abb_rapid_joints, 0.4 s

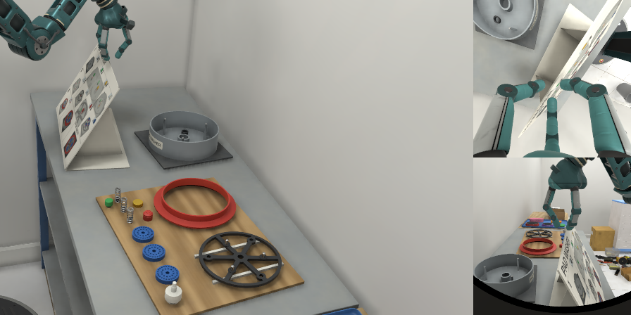R joints -24 35 95 -26 -98 -149, 554 160 290, -1 0 -100, -95 31 1, 30, tips 0 -23 152, 21 12 152, -21 12 151. Torso joints 822. Base. Camera -210 -1423 945, 56 67 -49, 80 -58 13
MoveAbsJ [-24.0,35.2,95.3,-25.6,-98.2,-148.8], vmax, fine, tool0;
g_MoveTo 30.4;
Set_thumb [0.0,-22.5,152.0];
Set_index [20.9,12.1,151.7];
Set_middle [-20.6,11.9,151.4];
Set_torso [822.4];
Set_base [0.0,0.0,0.0];

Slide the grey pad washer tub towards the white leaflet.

MoveAbsJ [-25.1,31.4,95.9,-26.0,-95.6,-146.6], vmax, fine, tool0;
g_MoveTo 29.5;
Set_thumb [0.0,-22.9,152.7];
Set_index [20.7,11.6,153.1];
Set_middle [-19.7,11.7,152.8];
